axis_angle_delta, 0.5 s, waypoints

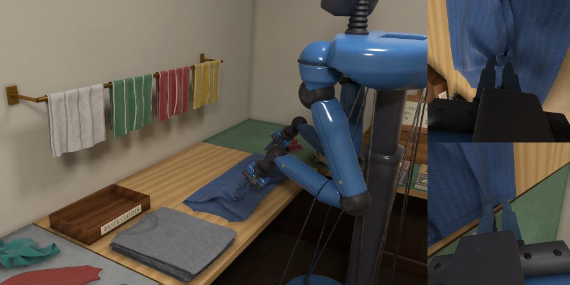R 467 -322 53, 67 0 -74, 74 0 67, 14. L 349 186 62, 60 0 -80, -80 1 -60, 14. Base. Camera -316 1478 769, 50 -80 -33, -85 -53 2

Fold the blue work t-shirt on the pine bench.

right position: -0.1 0.0 4.4
left position: -0.1 0.0 4.5
base: 0.0 0.0 0.0
